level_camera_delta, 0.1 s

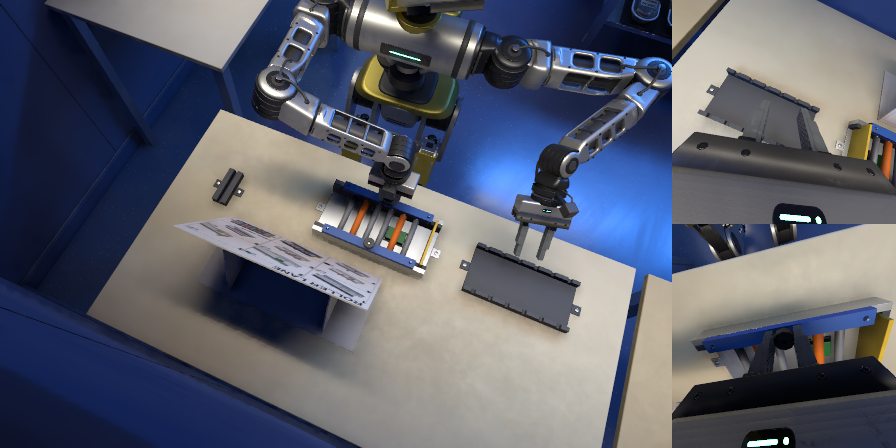R 144 1064 531, 0 100 -1, 93 0 -38, 26. L 438 978 355, -13 71 -70, -98 0 19, 39. Base. Camera 1979, 1 92 40, 100 -1 0

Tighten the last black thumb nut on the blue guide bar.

R499500500500553499474 L499500500
